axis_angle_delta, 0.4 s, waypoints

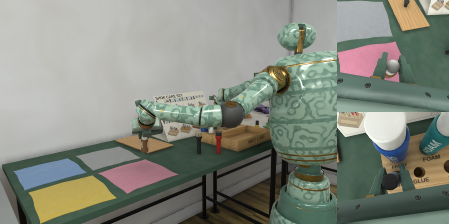R 515 139 107, 51 5 -86, 4 -100 -4, 27. L 394 663 165, 69 -32 -65, -42 -91 0, 23. Base. Camera -557 1256 466, 78 -60 -18, -61 -79 -3

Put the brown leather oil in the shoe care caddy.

right position: 0.0 0.0 -0.5; gripper: 2.2
left position: 0.0 0.0 0.1; rotation: 0.25 -0.97 0.03 0.2; gripper: 1.9
base: 0.0 0.0 0.0
